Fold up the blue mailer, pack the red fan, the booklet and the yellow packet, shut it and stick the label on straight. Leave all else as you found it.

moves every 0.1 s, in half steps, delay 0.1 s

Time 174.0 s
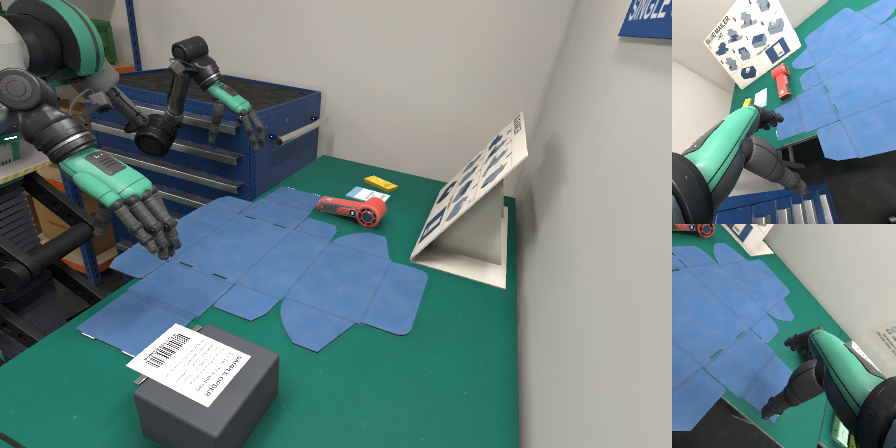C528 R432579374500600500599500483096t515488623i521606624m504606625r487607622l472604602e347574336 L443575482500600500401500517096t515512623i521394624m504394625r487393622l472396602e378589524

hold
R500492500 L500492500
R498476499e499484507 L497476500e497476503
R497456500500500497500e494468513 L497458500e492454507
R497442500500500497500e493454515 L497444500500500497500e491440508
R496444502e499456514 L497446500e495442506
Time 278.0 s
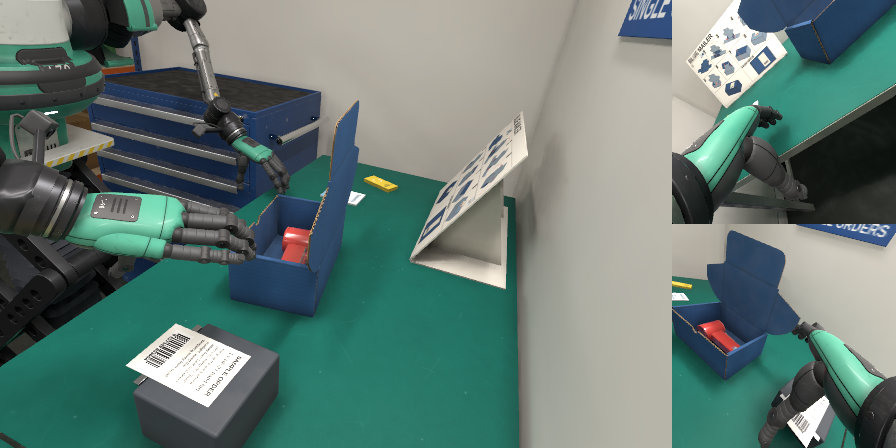C528 R460570349525589537594469511096t515465607i521628608m504629609r488629605l470624584e345556315 L465604485517598493409518537096t515518620i521389621m504389623r487388619l472390598e399508551

L621484515502500510500r500499500
L620482517502500510500
L619482518502500510500
L616484519504500511500
L613490516504500511500
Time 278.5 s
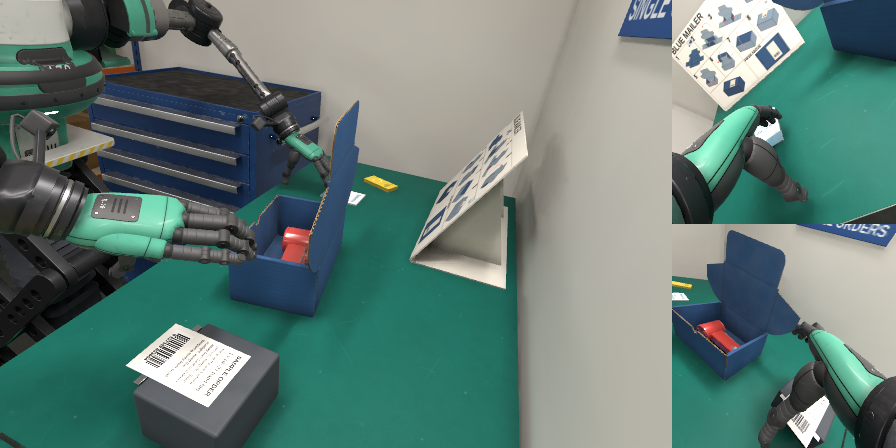C528 R460570349525589537594469511096t515465607i521628608m504629609r488629605l470624584e345556315 L495601489505600495408506538096t515519619i521388621m504387622r487386618l472389598e412519546

L597506514502502510500
L574522510502502507500
L539520506
hold
hold
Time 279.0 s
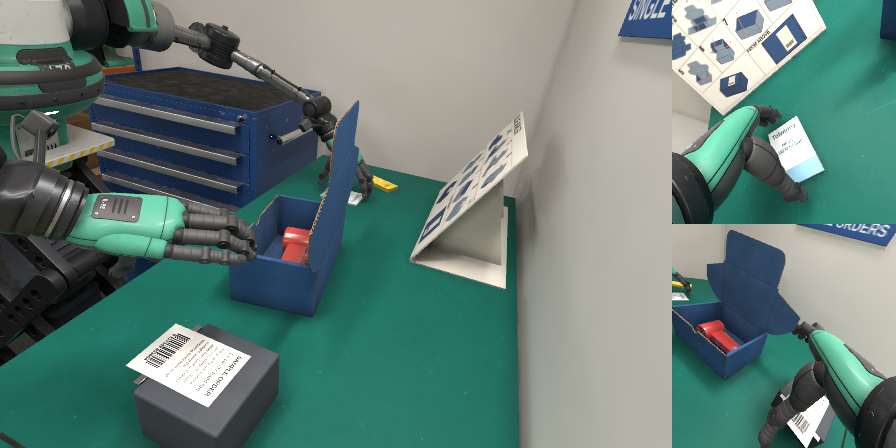C528 R461570349525589537594469511096t515465607i521628608m504629609r488629605l470624584e345556315 L514603491498600496408499540096t515519619i521388621m504387622r487386618l472389598e422528540

hold
L499500502
hold
L500506500
L500512497
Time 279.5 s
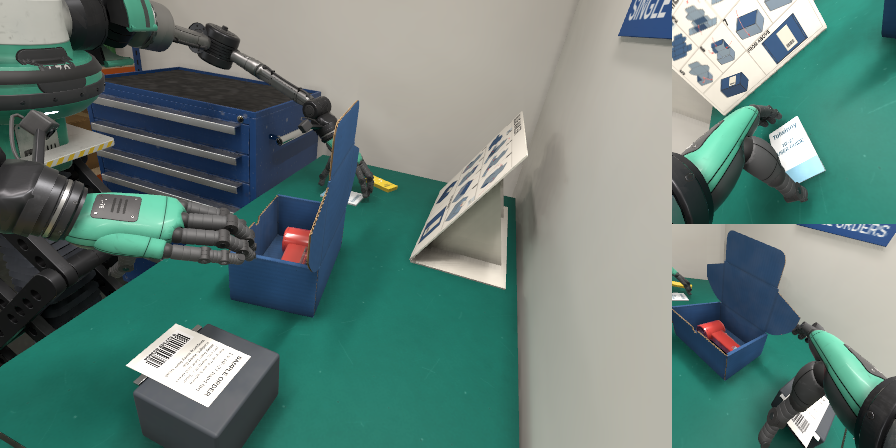C528 R460570349525589537594469511096t515465607i521628608m504629609r488629605l470624584e345556315 L514603492498600497408500540096t515519619i521388621m504387622r487386618l472389598e421528540

L497518495
L498520493
L498520496
L500514497
L497514500
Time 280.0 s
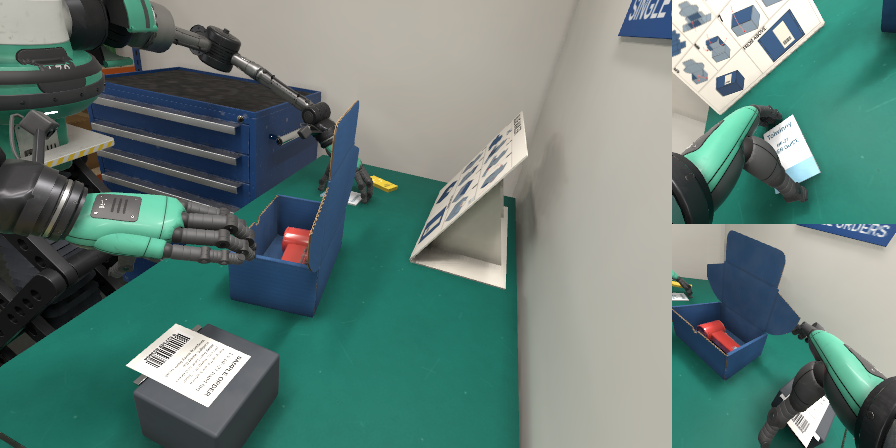C528 R460570349525589537594469511096t515465607i521628608m504629609r488629605l470624584e345556315 L514607491499600497408501540096t515519619i521388621m504387622r487386618l472389598e422530539

Lm501500500
hold
hold
L497508500t500495503i500505503m501503503r500506503l500505504
L497504500
L496502499t500495503m500504503
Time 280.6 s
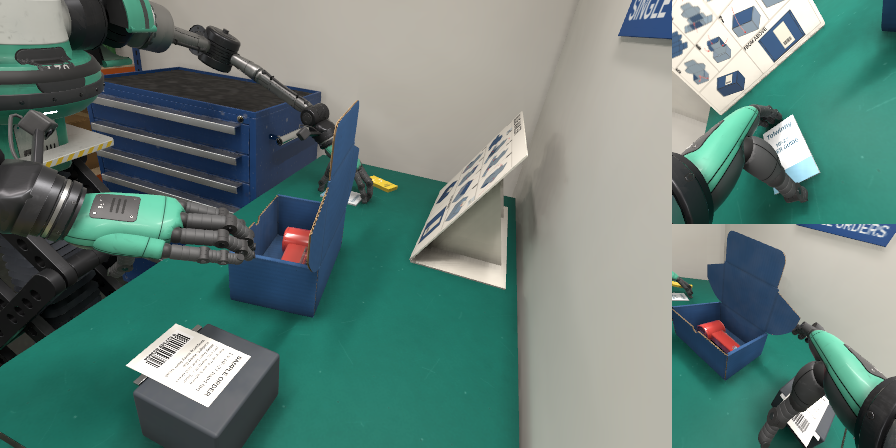C528 R460570349525589537594469511096t515465607i521628608m504629609r488629605l470624584e345556315 L514607491500600497408502539096t515518620i521390622m504387622r487389620l472392600e422530539

L496502499t500496501i500503501m500502501
L485502496t500486504i500507502m501506501
L464504494t500477505i499511503m501509502
L448504491
L438506491t504487503i499511503m500504501r500505501l500504502
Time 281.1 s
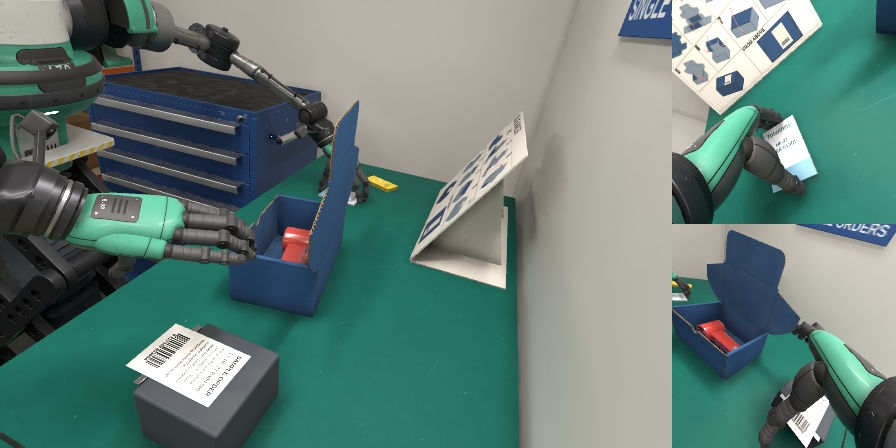C528 R460570349525589537594469511096t515465607i521628608m504629609r488629605l470624584e345556315 L509606490499600497408501540096t512508624i521394624m504392624r487392621l472395601e419527541

L438508491t504497501i500510503m500502500
L436510490t502497501i501508502m500508502r500509500l500506504
L438510491499500504500t500498501r500507500l500505503
L435508491t499499500i501505501m501506502
L435508491t499502500i501503501m501504501
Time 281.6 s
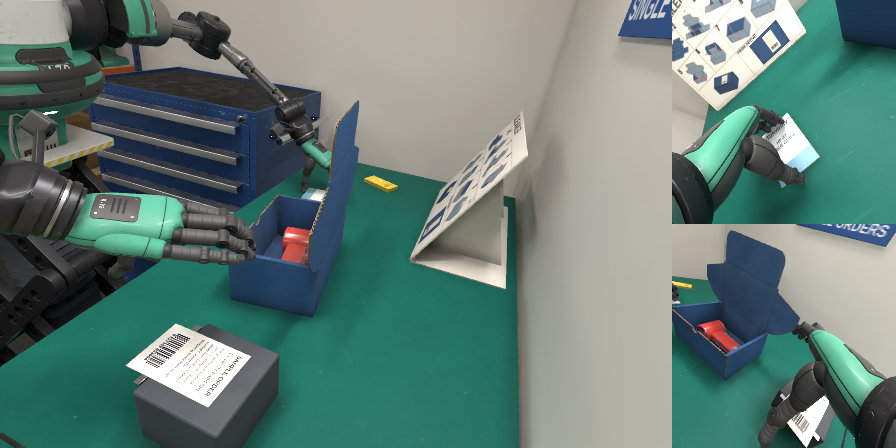C528 R460570349525589537594469511096t515465607i521628608m504629609r488629605l470624584e345556315 L495606488501600496408502539090t515501626i520400626m503393625r488402622l472401605e412520546

L435508491t500503500
L438506491502500504500t500504499i500501500
L438506491
L438506491501500506500t500503499i500501500
L436506490t500508497i501493498m501500500r500489499l500494497
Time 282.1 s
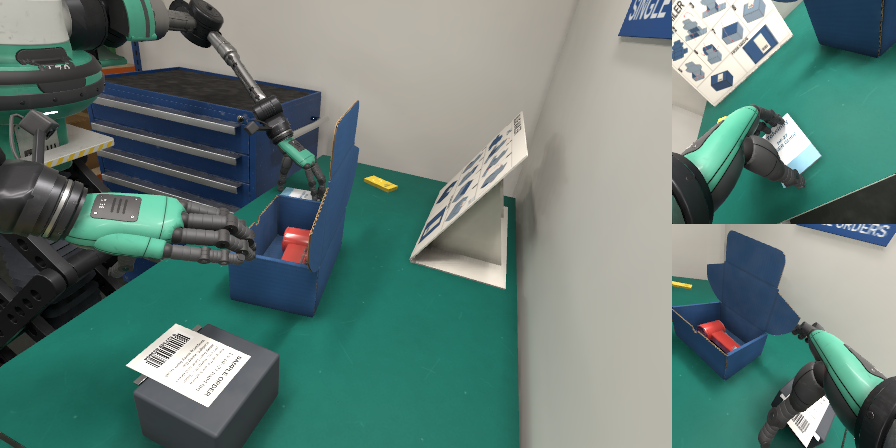C528 R460570349525589537594469511096t515465607i521628608m504629609r488629605l470624584e345556315 L481605486501600497408502538094t515505625i521399625m503393625r488403622l472403606e406513549

L500500500500500500500t500508498i501493498
Li500493498m501500501r500492499l500494497
Li500497499r500498500l500496498
Li500501500
hold
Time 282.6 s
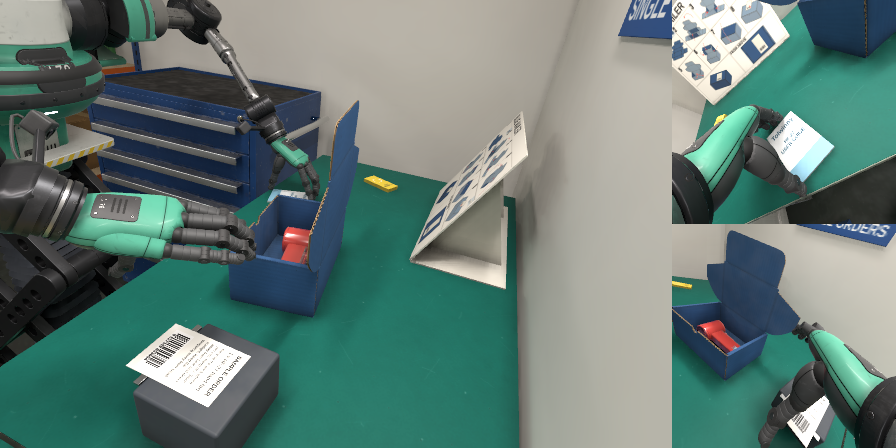C528 R461570349525589537594469511096t515465607i521628608m504629609r488629605l470624584e345556315 L479606485500600497408502538096t515514622i521391623m504392625r487392621l472396602e407513549

hold
L500502500503500500500t500502499i500498499m500498498r500497499l500497498
L498506499507500498500
L498508499511500496500
L497508497511500496500r500499499
